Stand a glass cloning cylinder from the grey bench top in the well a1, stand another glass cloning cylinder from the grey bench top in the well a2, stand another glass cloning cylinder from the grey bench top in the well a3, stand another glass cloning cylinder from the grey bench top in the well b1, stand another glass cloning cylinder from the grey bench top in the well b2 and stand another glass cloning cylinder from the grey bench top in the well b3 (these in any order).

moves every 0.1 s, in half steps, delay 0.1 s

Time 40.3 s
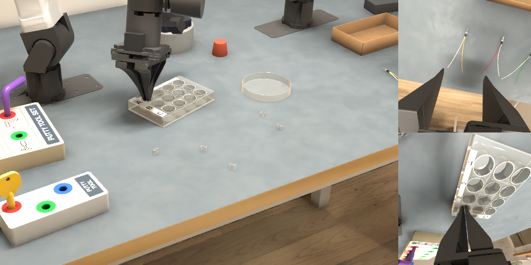C532 R479643497490594469597502475000 L604622524498600500582501558075

hold
R503502501
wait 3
R504502502502502499503
R501498502501500497503
R495488503501498497503
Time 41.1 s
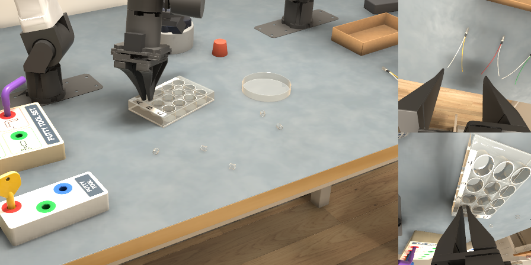C532 R479643496490594469597502475009 L604622524498600500582501558075

R491478501499496494497
R490466499497494490500
R495462480489494493500
R505466449476494502504
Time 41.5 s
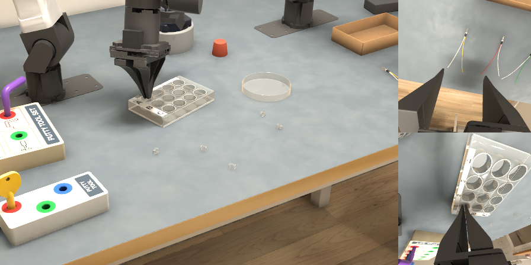C532 R479640496494595468597498476003 L604622524498600500582501558075

R522472409461496508500
R545478373451498507500
R553488350446498506520
R553496343447500505500
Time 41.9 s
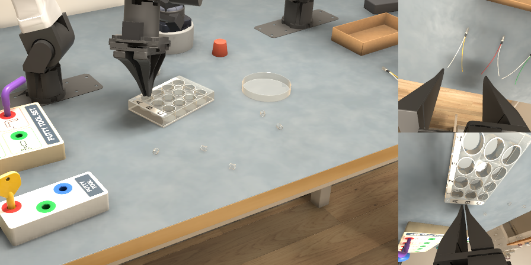C532 R481637487491589456597498476015 L604622524498600500582501558075

R548502350452500504500
R543506369459500505500
R535512397470498503500
R521518428483498503500
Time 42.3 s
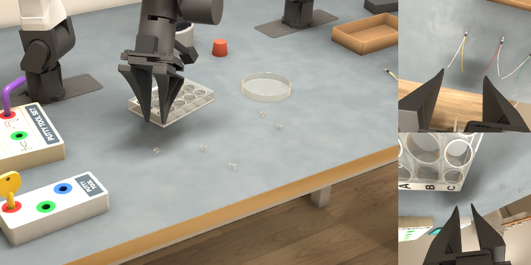C532 R485640468486579441597498475024 L604622524498600500582501558075

R513518454494498501500
hold
hold
R505502493
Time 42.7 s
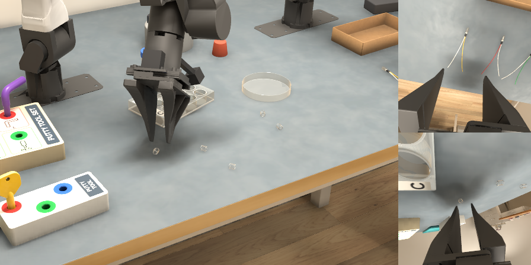C532 R487642462486577438597498475024 L604622524498600500582501558075

hold
R501500495498500501500
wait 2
R493510495500500507500
R486518496499500514494
R482526497501500518500
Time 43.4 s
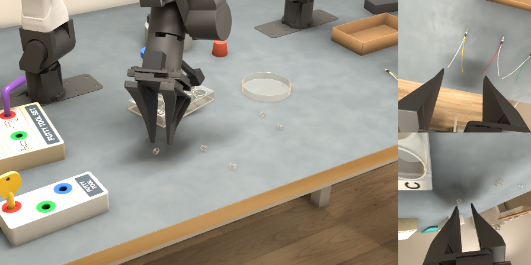C532 R487642462485577438597498475024 L604622524498600500582501558075

R480528498501502518500
R483522498
R487514498500500512500
hold
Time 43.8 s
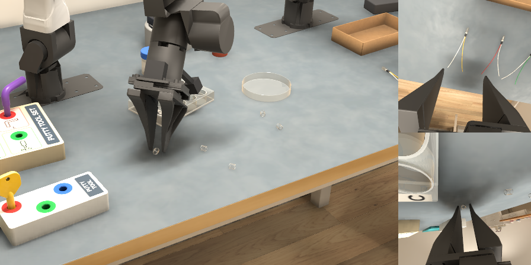C532 R486645462481577439597504475018 L604622524498600500582501558075

R489508497500500507489
hold
R493506500501502506500
R493494508513502502500
R497484518524502498500
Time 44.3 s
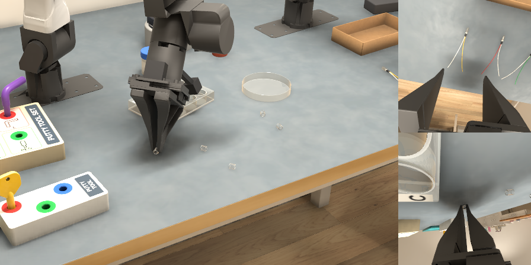C532 R485645462481577439597505475007 L604622524498600500582501558075

R499476526539506492500
R505474529549508486500
R508478530555510483500
R509486532559512482500
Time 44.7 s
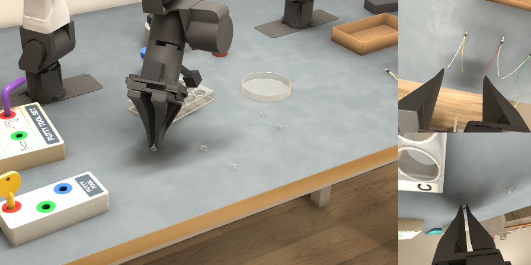C532 R485644463480585451596506472007 L604622524498600500582501558075

R507490533561512481500
R510492533560512480500
R510494533560512480500
R513494534559510478500
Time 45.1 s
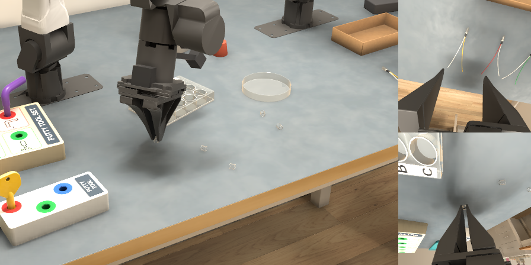C532 R485642465486595474594504465007 L604622524498600500582501558075

R513492531558510476500
R515490531556510473500
R513494531555512471500
R513496534556512468500
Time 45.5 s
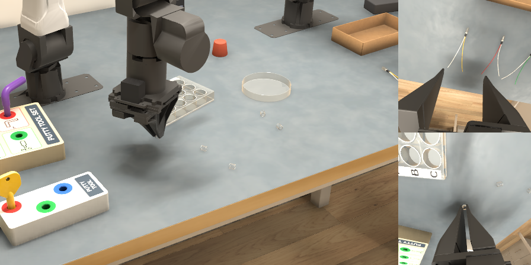C532 R486642468495600498591504459007 L604622524498600500582501558075

R511498535555512466500
R511500535554512465500
R512502530551510464500
R511506528546510464500
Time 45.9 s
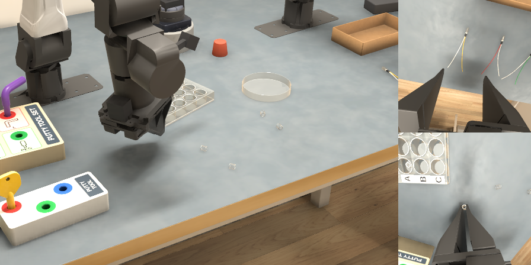C532 R487642470510598520588501452007 L604622524498600500582501558075

R508512523540510470500
R505516518531508478500
R504514511
R506510506512502489500
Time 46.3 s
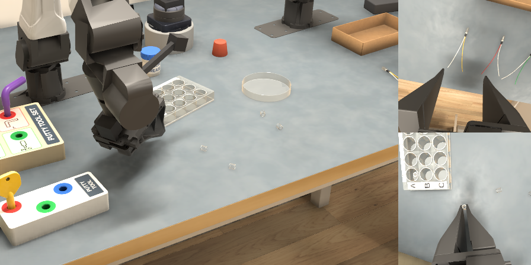C532 R487643472522591535585500447007 L604622524498600500582501558075

R507502500
R508498498502500492500
hold
hold
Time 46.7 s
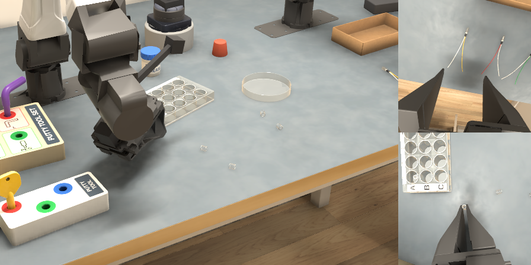C532 R487643473525589537585499447007 L604622524498600500582501558075

R504500495
hold
R502502496
R500510500505502501500
R499518505508504507500
R498524508512504509500
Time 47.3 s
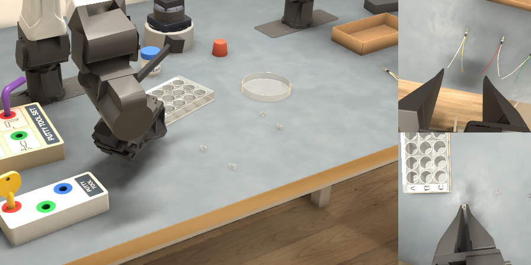C532 R487644473525589538585499447007 L604622524498600500582501558075

R496526509512504509500
hold
R498514504507504505513
hold
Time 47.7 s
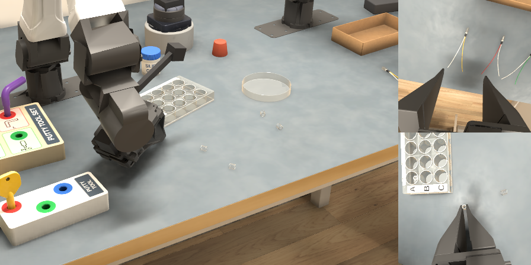C532 R487646474522588542584504446011 L604622524498600500582501558075

R498510501
hold
R498508501500502504504
R495506496490502510500
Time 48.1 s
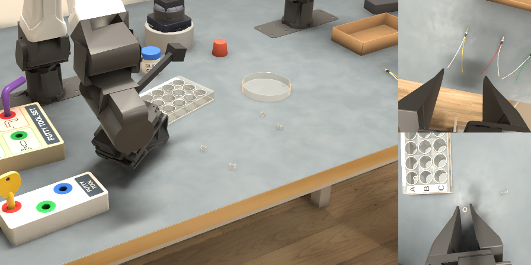C532 R487646474522588542584504446024 L604622524498600500582501558075

R492502491474504519500
R489498485462504526500
R487492482449502532500
R490490478447504533500
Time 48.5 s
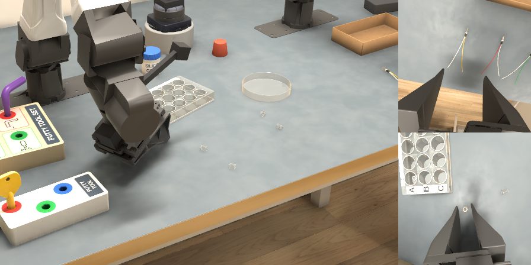C532 R487645474516593532584504446024 L604622524498600500582501558075

R490492478447504533500
R489496481447506533500
R487496482446508531500
R486494480445508529500
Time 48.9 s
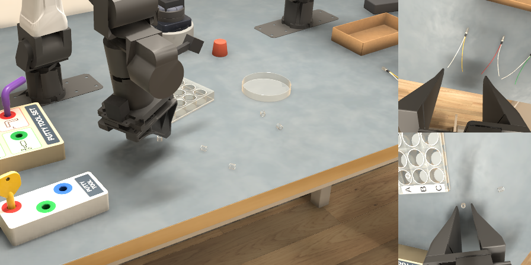C532 R487643472503599510584503446024 L604622524498600500582501558075

R487492477444510527500
R490492478444508527500
R490496483446508526500
R489502493458504527500
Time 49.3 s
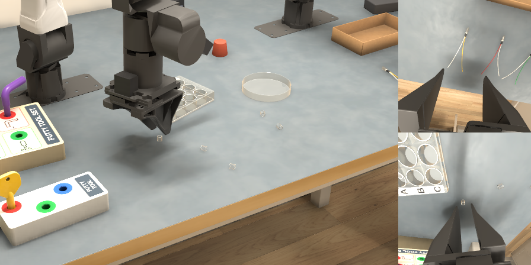C532 R487642472491599486584500446024 L604622524498600500582501558075

R487510501468502525500
R484510500480502521500
hold
R485506497494504510500
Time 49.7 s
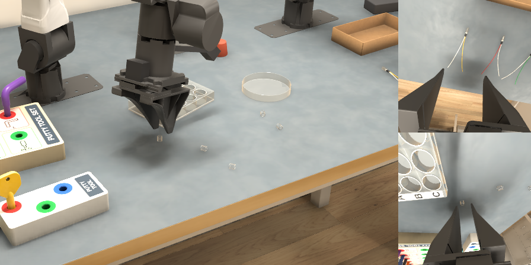C532 R487642472484595474585499447024 L604622524498600500582501558075

R489502497
R493502500498502504500
R493502500498502504500
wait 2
R494512497499500505495
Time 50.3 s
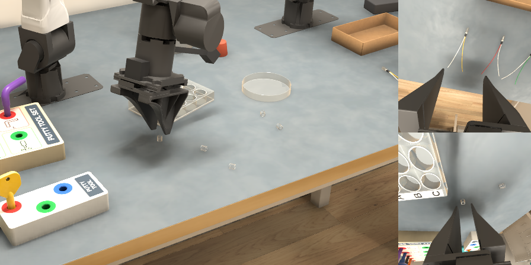C532 R486642471483595473584500446024 L604622524498600500582501558075

R494520494500500507500
R494524494501500509500
R495524496501500509500
R497516495
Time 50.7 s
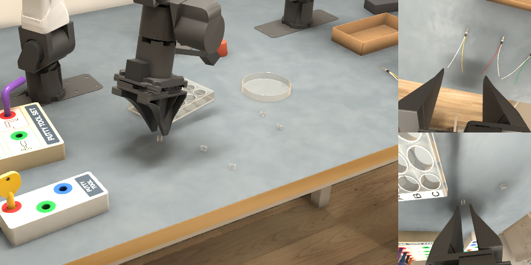C532 R486644471481594473584502446019 L604622524498600500582501558075

R500506496
hold
hold
R501504495498500501489
hold
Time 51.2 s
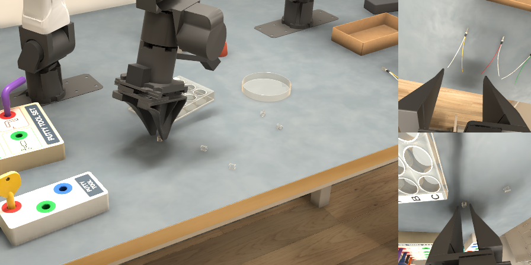C532 R486645471479594474584503446018 L604622524498600500582501558075

hold
R501504495498500501497
hold
hold
